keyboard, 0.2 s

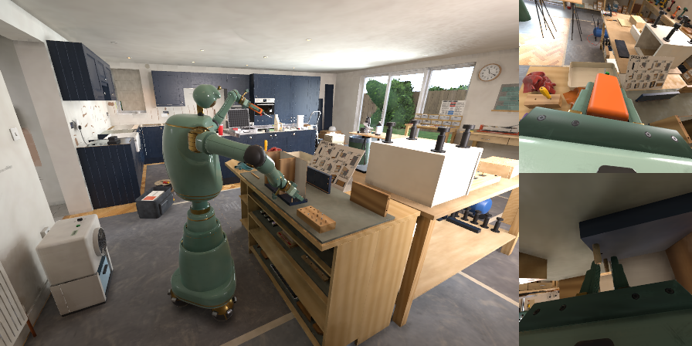R 227 534 1125, 69 67 28, -38 1 92, 22. L -23 73 1823, 86 49 16, 17 2 -98, 42. Base. Camera 1431, 0 32 95, 100 1 0

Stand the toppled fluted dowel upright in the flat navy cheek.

R> a2 r11 s1 L> x10
